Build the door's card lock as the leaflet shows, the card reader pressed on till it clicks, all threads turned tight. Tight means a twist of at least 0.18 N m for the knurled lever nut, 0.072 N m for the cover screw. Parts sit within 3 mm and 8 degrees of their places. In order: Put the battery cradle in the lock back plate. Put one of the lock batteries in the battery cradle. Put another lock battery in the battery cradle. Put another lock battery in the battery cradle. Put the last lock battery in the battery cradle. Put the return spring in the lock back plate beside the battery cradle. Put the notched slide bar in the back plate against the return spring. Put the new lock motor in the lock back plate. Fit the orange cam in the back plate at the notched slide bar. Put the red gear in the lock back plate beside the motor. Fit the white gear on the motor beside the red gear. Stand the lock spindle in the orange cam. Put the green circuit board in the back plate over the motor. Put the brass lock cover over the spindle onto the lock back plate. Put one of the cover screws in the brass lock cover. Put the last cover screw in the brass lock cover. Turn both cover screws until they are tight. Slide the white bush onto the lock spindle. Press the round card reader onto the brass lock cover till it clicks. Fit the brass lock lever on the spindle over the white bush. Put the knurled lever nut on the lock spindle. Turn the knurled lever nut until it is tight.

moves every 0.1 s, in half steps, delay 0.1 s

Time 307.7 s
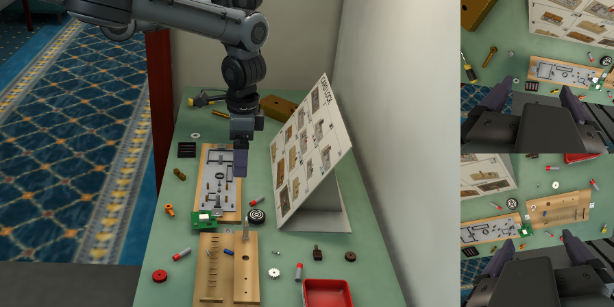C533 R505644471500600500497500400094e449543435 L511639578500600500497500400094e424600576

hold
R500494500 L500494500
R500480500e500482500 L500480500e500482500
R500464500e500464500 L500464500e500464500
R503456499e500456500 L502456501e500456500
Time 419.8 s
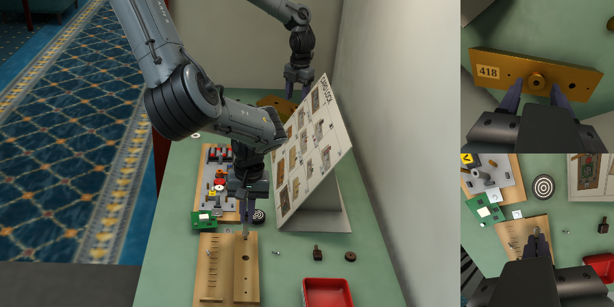C533 R510685475500600500600500497007e480580416 L560687633501600500425500566055e494580632

R476476589
R476480593e522528558
R475482595
R475482595
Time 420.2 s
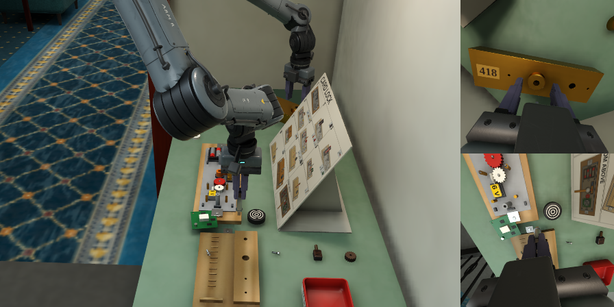C533 R506681492500600500600500497007e483584425 L560687633501600500425500566055e494580632

R473484594
R474486592
R475488595
R475494595
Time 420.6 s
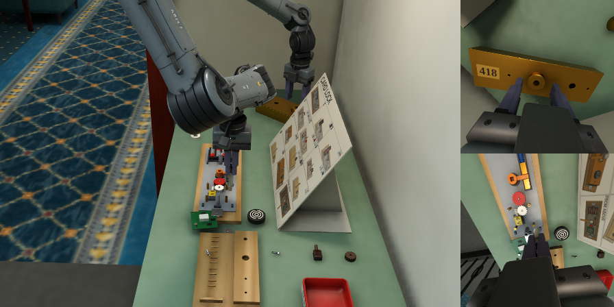C533 R501677513500600500600500497007e486591441 L560687633501600500425500566055e494580632

R474506592
R475518586
R481518569
R488512546
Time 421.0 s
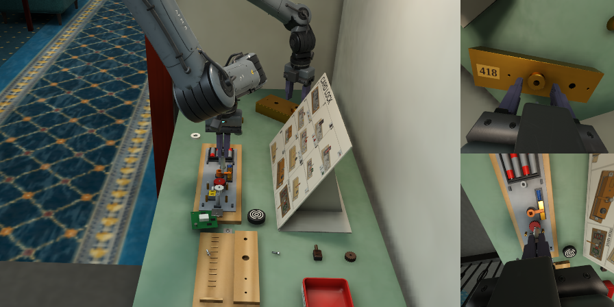C533 R495679533500600500600500497007e486595459 L560687633501600501425500566055e494580632

R496506522
hold
hold
hold
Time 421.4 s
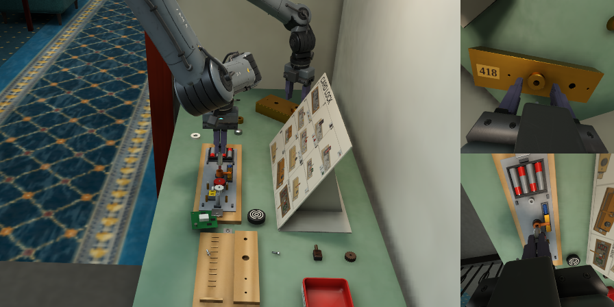C533 R494680539500600500600500497007e486596465 L560687633501600500425500566055e494580632

R500500500
R500504500
R501508498502498501500
R500510500
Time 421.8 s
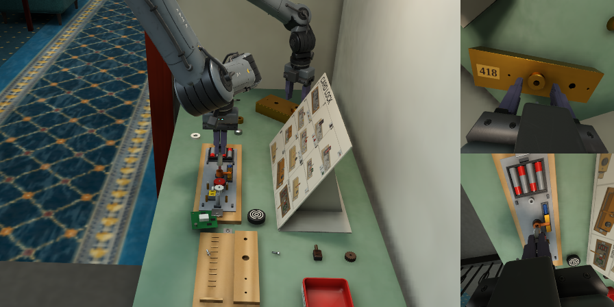C533 R494681539500600500600500497007e486596465 L560687633501600500425500566055e494580632

R501510498
R500508500
R500508500
R500510500
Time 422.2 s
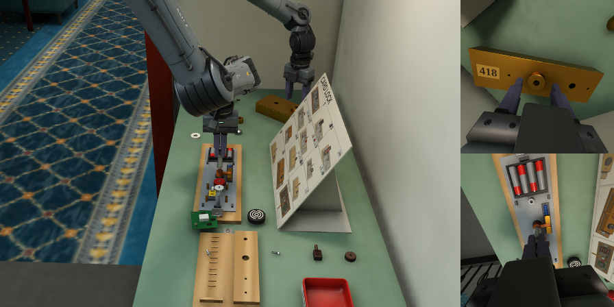C533 R494683539500600501600500498007e486596465 L560687633501600500425500566055e494580632

R500510500
R500508500
R500508500
R500510500
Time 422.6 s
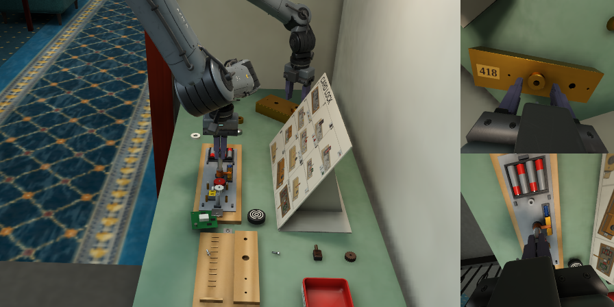C533 R494685539500600501600500497007e486596465 L560687633501600500425500566055e494580632

R500508500
R500504500
hold
hold
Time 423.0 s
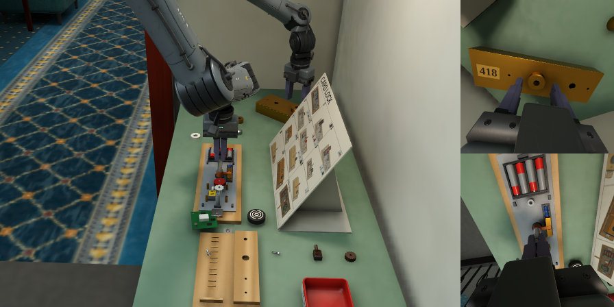C533 R494687539500600501600500498007e486596465 L560687633501600500425500566055e494580632

R500502500500500500510
R500502500500500500504
hold
hold
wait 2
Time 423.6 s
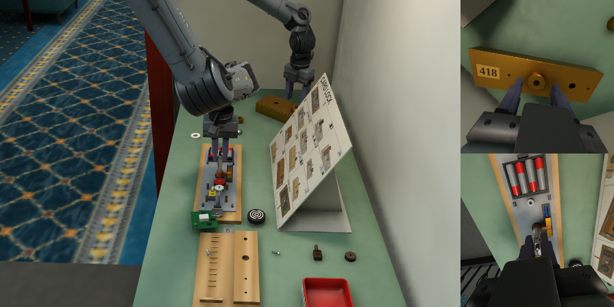C533 R494687539500600501600500497016e486596465 L560687633501600500425500566055e494580632

hold
hold
R501480498e505498498
R499460497500500500529e505498494
R499450488e500500487
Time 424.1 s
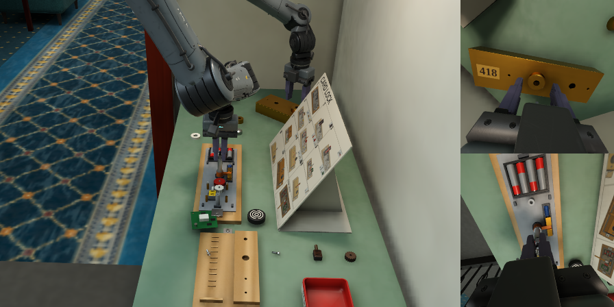C533 R494685539500600501600500498011e486595465 L560687633501600500425500566055e494580632

R494454472500498500500e496500476
R488482445500496500500
R484514420498494499500
R480530410497492501500
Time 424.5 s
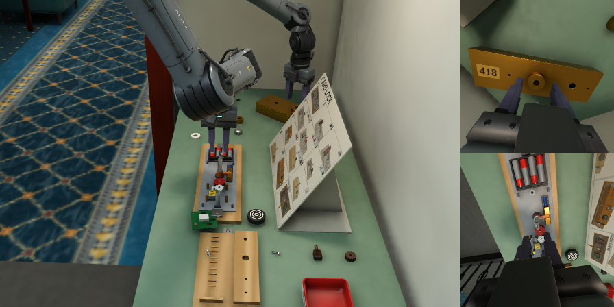C533 R492677533500600501600500499034e486595458 L560687633501600500425500566055e494580632

R480534411499490502500
R481536412500492500500
R482536411500492500500
R483536413500492500500
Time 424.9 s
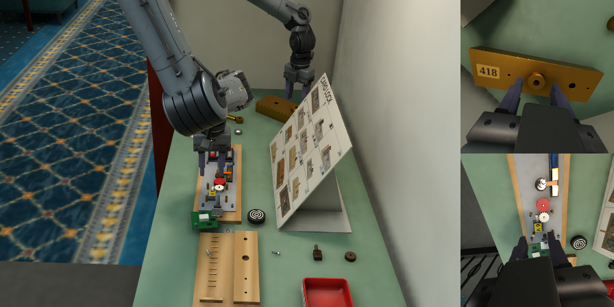C533 R488684513500600500600500505040e482592439 L560687633501600500425500566055e494580632

R485534419500492500500
R486526435500494500500e496474451
R491518455500496500500
R497508479 L502500501
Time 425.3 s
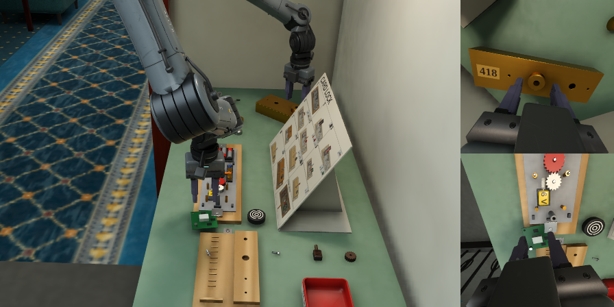C533 R484691496500600500599500511040e480587426 L560687633501600500425500566055e494580632

R498502495
hold
hold
R500514496
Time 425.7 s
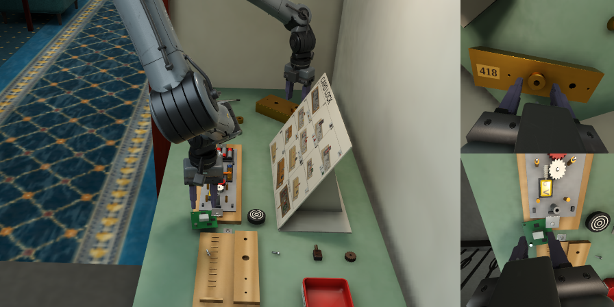C533 R484692493500600500599500512040e480586424 L560687633501600500425500566055e494580632

R503526490502498501500
R503530490
R501530494
R498528499
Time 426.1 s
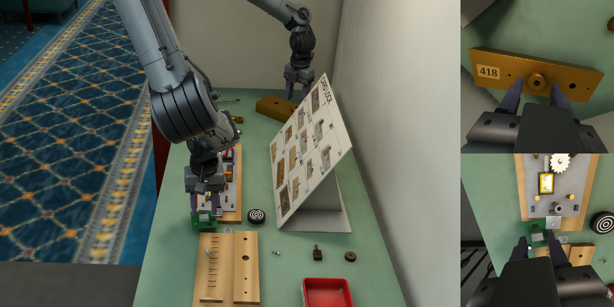C533 R484697491499600500599501513040e479586424 L560687633501600500425500566055e494580632

R500522500
R500512500
hold
hold
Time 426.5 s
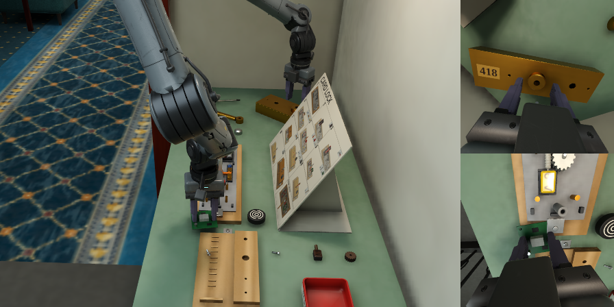C533 R484701491499600501599501513040e479587426 L560687633501600500425500566055e494580632

R501500498500500500479
hold
hold
hold
hold
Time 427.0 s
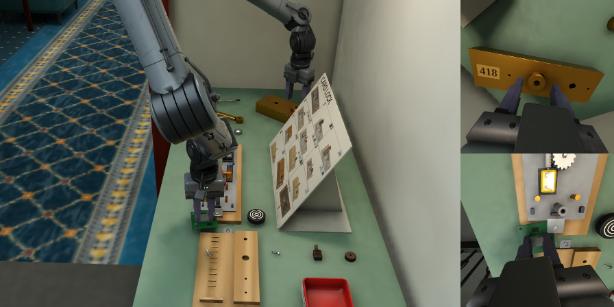C533 R484701491499600501599501513023e479587426 L560687633501600500425500566055e494580632

hold
R500500500500500500493
R500500500500500500504
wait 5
R492500498
R483498498
R473496495
R467492495
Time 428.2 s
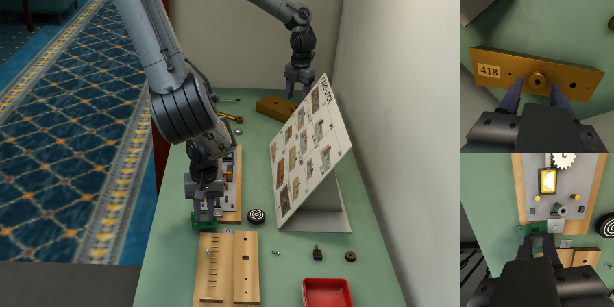C533 R484701491500600501599500512023e479587426 L561687633501600500425500566055e494580632

R466470496
R468446502500500504500
R478422522499502506500e504490491
R513430545499508502500e514504516
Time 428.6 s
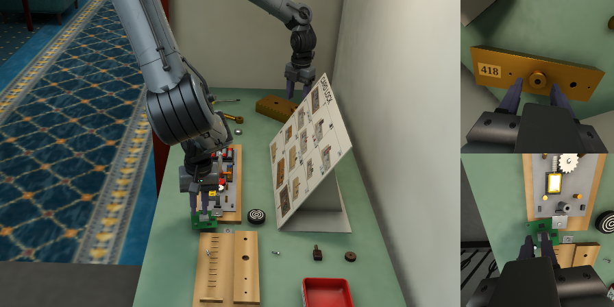C533 R480694491499600501599501512017e477586423 L560687633501600500425500566055e494580632

R529458553500508500500e515514532 L507498504500500500500
R512486529 L501498503
hold
R501500498500502500500
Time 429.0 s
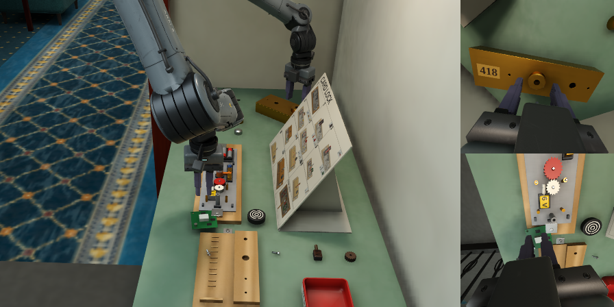C533 R483687499499600500600501508017e480587427 L560687633500600500425500566055e495580631

hold
hold
hold
R501508489500498500540
R502516474500496500540
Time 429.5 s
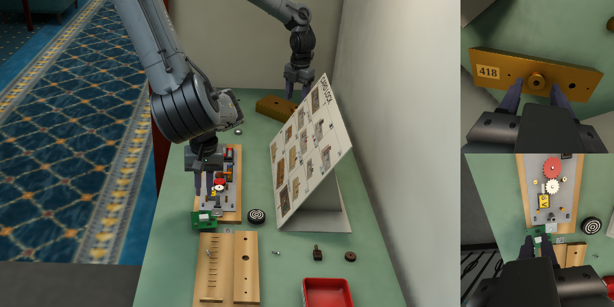C533 R484687499499600501600501507017e480587427 L560687633500600500425500566055e495580631

R502524461500496500540
R503530454500496500540
R504526462500496500540
R502516474500496500531
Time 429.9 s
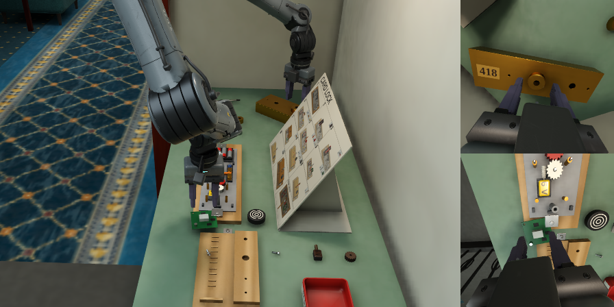C533 R484692492499600500600501510051e479585423 L560687633500600500425500566055e495580631

R500508487
hold
R500500500
hold
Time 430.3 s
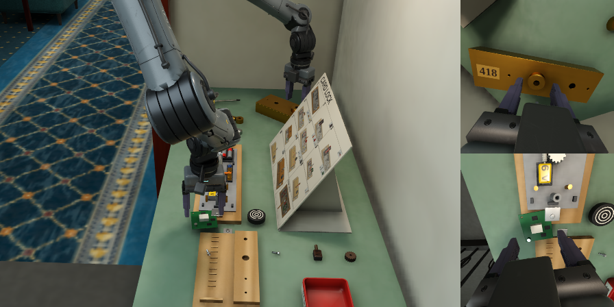C533 R484694488499600500599501512082e478584421 L560687633500600500425500566055e495580631

hold
hold
R501514494
R503530490501500498500
R502534492
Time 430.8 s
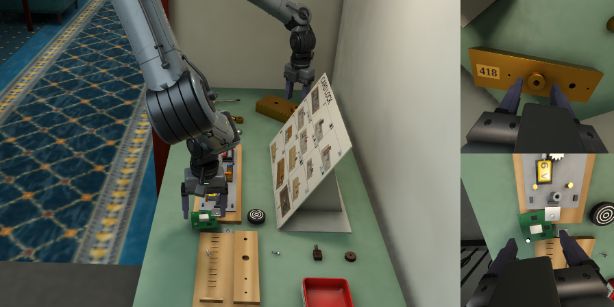C533 R485697487499600500599501512082e478585421 L560687633500600500425500566055e495580631

R500532496
R501528498498500499500
R500524500
R500514500
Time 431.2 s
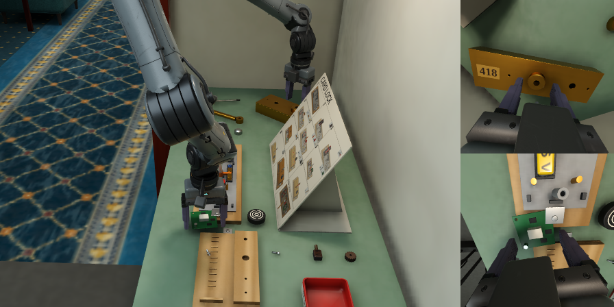C533 R484704486500600500599500512082e478587424 L560687633500600500425500566055e495580631

hold
hold
R500500500500500500475
hold
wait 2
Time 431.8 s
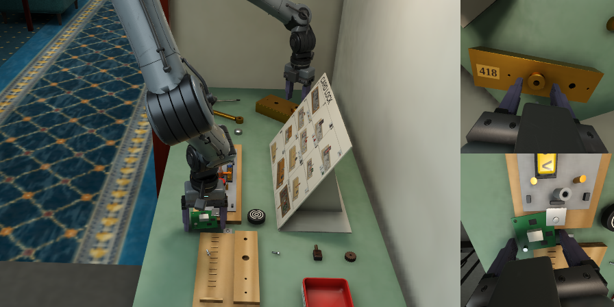C533 R484704486500600500599500512082e478587424 L560687633500600500425500566055e495580631

hold
hold
hold
hold
hold
R500500500500500500490
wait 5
R498500499500504500500
R496500500500508500500
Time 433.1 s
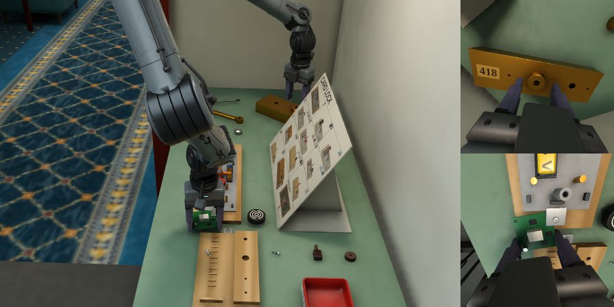C533 R484704486500600500599500512065e478587424 L560687633500600500425500566055e495580631

R491500500500512500500
R489500499500516500500
R487500500500518500500
R487500500500520500500
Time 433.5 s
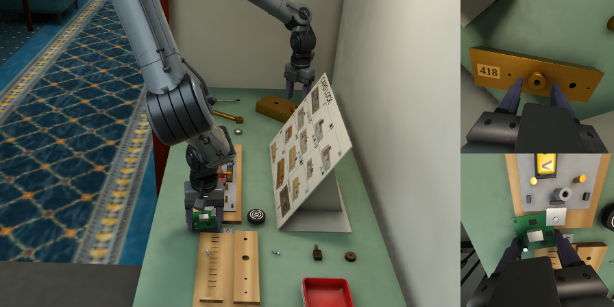C533 R484704486500600500599500511065e477587424 L560687633500600500425500566055e495580631

R487500500500520500500
hold
hold
R483500498
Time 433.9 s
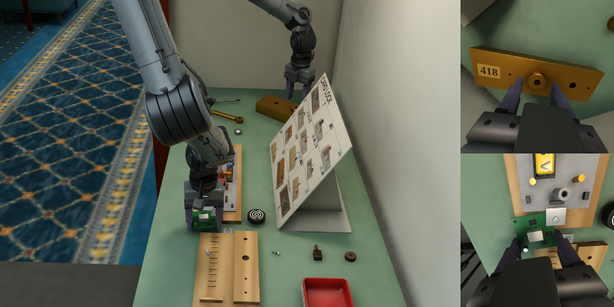C533 R484704486500600500600500509065e477587424 L560687633500600500425500566055e495580631

R479500498
R473500495
R470500496
R469498495
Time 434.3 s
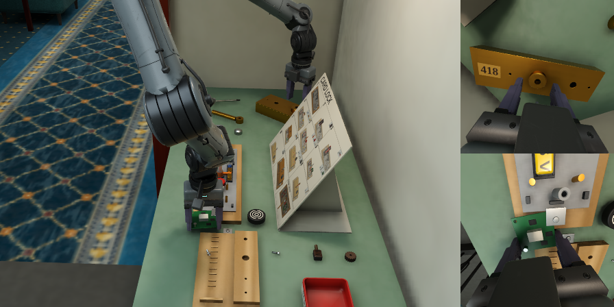C533 R484704486500600500600500508065e476587424 L561686633501600500425500566055e495580632

hold
hold
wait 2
R458500490502510501500e490496488
R445500488
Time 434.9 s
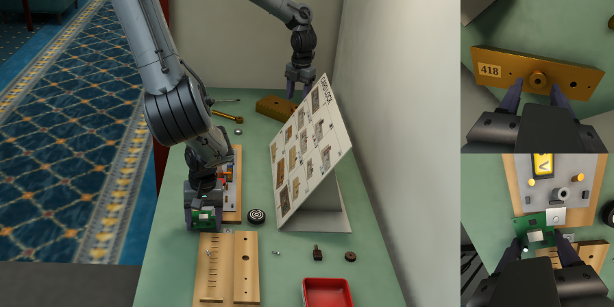C533 R484704487500600500600500506065e476587424 L561686633501600500425500566055e495580632

R439498487499516502500
R436498490498524504500
R436498490497524505500
R441498488496516507500
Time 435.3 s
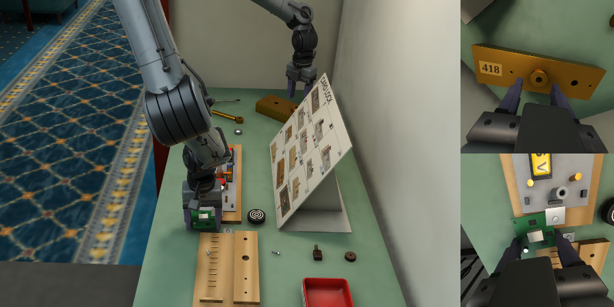C533 R484704487503600502600497502066e475587423 L562686633501600500425500566055e495580631

R464498487496502507500
R488498483496490507500
R496498482496480504500
R501498480496474504500
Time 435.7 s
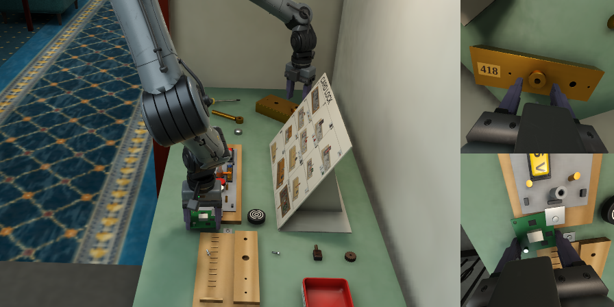C533 R484704487502600502600498503065e476587423 L560686633500600500425500566055e495580631

R504498479496468503500
R508500479495464502500
R507500481496468500500
R504500484496478500500
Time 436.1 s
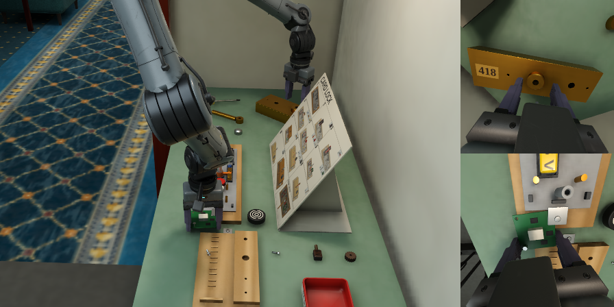C533 R484704486500600502599500513066e477586423 L559687633500600500425500566055e495580631

R480500486496490500500
R457500487496504500500
R447500489496514503500
R444500492498520504500
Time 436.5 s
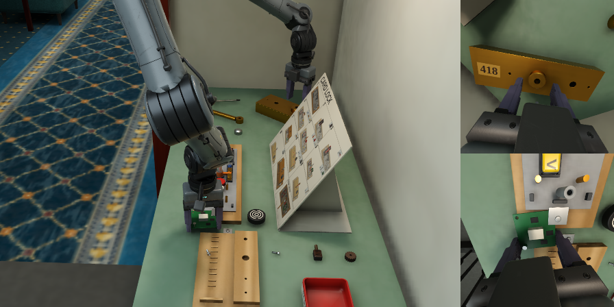C533 R484704486502600501599498513066e477586423 L561686633501600500425500566055e495580631

R442500491499522506500e481504493
R437498491499526506500
R437498491498524508500
R443498489
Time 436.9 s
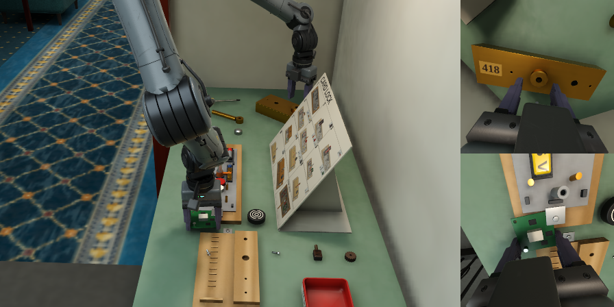C533 R484704487504600501600496501066e475587422 L562686633501600500425500566055e495580632

R464498487497504510500
R487498485497490510500
R497498483496480507500
R500500482497476505500
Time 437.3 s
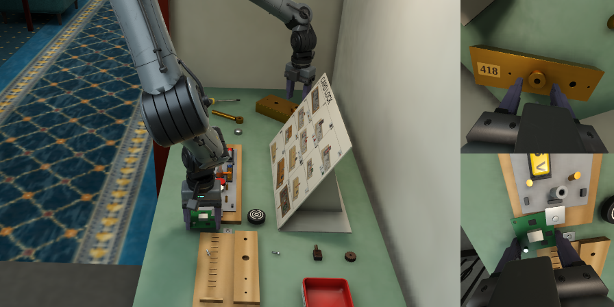C533 R484704487502600501600498503065e476587423 L560686633500600500425500566055e495580631

R504500482496468504500
R507500481496462503500
R509500482
R504500484
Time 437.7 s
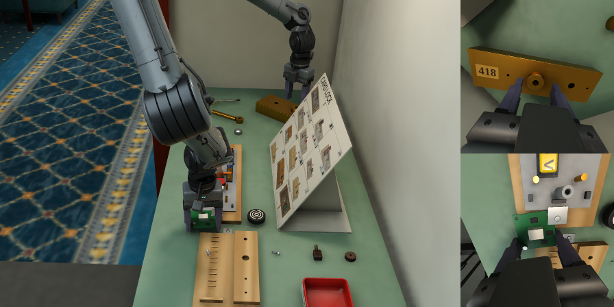C533 R484704486500600502599499513066e477586423 L559687633500600500425500566055e494580631

R479500487496490500500
R456500489496502500500
R448500492496514503500
R445500493498522504500e481504493
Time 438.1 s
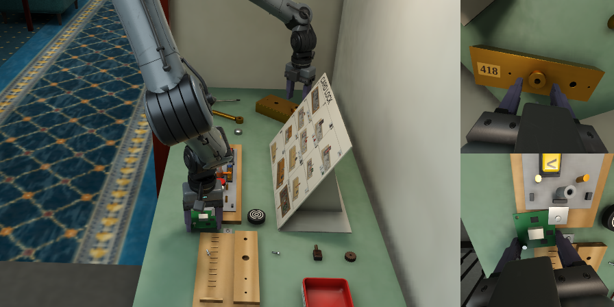C533 R484704486502600501599498513066e476586423 L561686633501600500425500566055e495580632

R441500493499522506500
R439500492500524509500
R437500491500524509500
hold
